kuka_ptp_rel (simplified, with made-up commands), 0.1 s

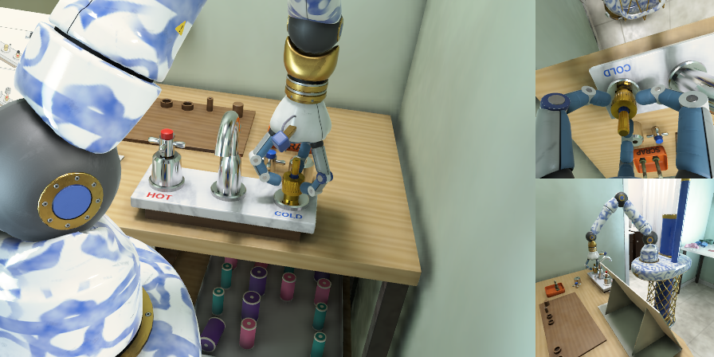R joints 45 33 23 112 -19 39 -55, 443 -193 928, 0 0 -100, 71 70 0, 40, tips 0 -29 132, 25 10 132, -22 17 132. Torso joints 583. Base. Camera -282 -191 1372, 85 4 -52, 11 -99 10

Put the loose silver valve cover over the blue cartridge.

PTP_REL {A1 0.66, A2 -1.62, A3 0.75, A4 -0.48, A5 1.07, A6 2.00, A7 -0.90}
GRIP(58.8)
SET_thumb({thumb_x 0.0, thumb_y -0.8, thumb_z 1.5})
SET_index({index_x 0.2, index_y 1.3, index_z 0.7})
